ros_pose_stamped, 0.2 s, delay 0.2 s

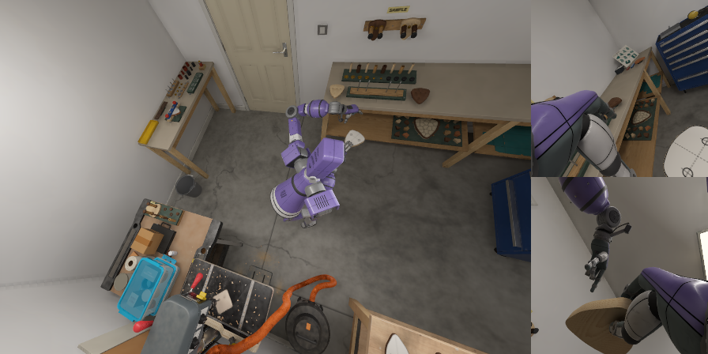R 455 200 246, 91 41 5, -4 -2 100, 13, tips 15 35 124, 21 62 126, 4 62 125, -12 62 122. L 520 315 379, 26 0 -97, -97 0 -26, 72, tips 15 12 123, 15 -106 124, 6 -44 75, -10 -40 66. Base. Camera -102 -426 1553, -7 42 -90, 93 -29 -21
right_pose: {position: {x: 0.4549, y: 0.2002, z: 0.2464}, orientation: {x: 0.376, y: 0.580, z: 0.607, w: 0.393}}
right_gripper: {position: 0.0128}
right_thumb: {thumb_x: 0.0147, thumb_y: 0.0345, thumb_z: 0.1236}
right_index: {index_x: 0.0210, index_y: 0.0623, index_z: 0.1256}
right_middle: {middle_x: 0.0038, middle_y: 0.0624, middle_z: 0.1250}
right_ring: {ring_x: -0.0124, ring_y: 0.0621, ring_z: 0.1216}
left_pose: {position: {x: 0.5205, y: 0.3148, z: 0.3792}, orientation: {x: -0.701, y: 0.701, z: -0.093, w: 0.092}}
left_gripper: {position: 0.0715}
left_thumb: {thumb_x: 0.0155, thumb_y: 0.0120, thumb_z: 0.1231}
left_index: {index_x: 0.0150, index_y: -0.1055, index_z: 0.1237}
left_middle: {middle_x: 0.0059, middle_y: -0.0436, middle_z: 0.0746}
left_ring: {ring_x: -0.0099, ring_y: -0.0400, ring_z: 0.0663}
base: {forward: 0.0000, left: 0.0000, turn_left: 0.000}

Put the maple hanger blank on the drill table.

right_pose: {position: {x: 0.4543, y: 0.2005, z: 0.2469}, orientation: {x: 0.375, y: 0.580, z: 0.608, w: 0.392}}
right_gripper: {position: 0.0000}
right_thumb: {thumb_x: 0.0157, thumb_y: 0.0657, thumb_z: 0.1087}
right_index: {index_x: 0.0199, index_y: 0.0406, index_z: 0.1167}
right_middle: {middle_x: 0.0044, middle_y: 0.0522, middle_z: 0.1203}
right_ring: {ring_x: -0.0120, ring_y: 0.0576, ring_z: 0.1200}
left_pose: {position: {x: 0.5198, y: 0.3152, z: 0.3794}, orientation: {x: -0.701, y: 0.701, z: -0.093, w: 0.092}}
left_gripper: {position: 0.0711}
left_thumb: {thumb_x: 0.0162, thumb_y: 0.0115, thumb_z: 0.1232}
left_index: {index_x: 0.0149, index_y: -0.1055, index_z: 0.1238}
left_middle: {middle_x: 0.0057, middle_y: -0.0439, middle_z: 0.0742}
left_ring: {ring_x: -0.0095, ring_y: -0.0402, ring_z: 0.0657}
base: {forward: -0.0275, left: 0.0015, turn_left: -0.108}
